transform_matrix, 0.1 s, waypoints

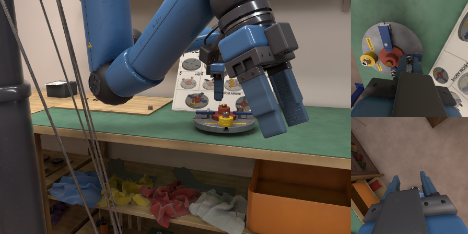R 196 -574 225, 14 -43 -89, -95 -31 0, 57. L 586 93 104, 0 0 -100, 73 69 0, 18. Base. Camera -117 -852 337, 46 85 -26, 88 -48 -1
right matrix: 0.273 -0.951 0.141 0.196 -0.846 -0.308 -0.435 -0.574 0.457 0.000 -0.889 0.225; gripper: 0.057
left matrix: -0.687 0.727 -0.004 0.586 0.727 0.687 -0.001 0.093 0.002 -0.004 -1.000 0.104; gripper: 0.018
base: 0.000 0.000 0.000

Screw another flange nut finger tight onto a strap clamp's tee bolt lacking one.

right matrix: 0.272 -0.952 0.139 0.195 -0.848 -0.305 -0.433 -0.574 0.455 -0.001 -0.891 0.226
left matrix: -0.703 0.711 0.000 0.592 0.711 0.703 -0.007 0.083 -0.005 -0.005 -1.000 0.105; gripper: 0.000
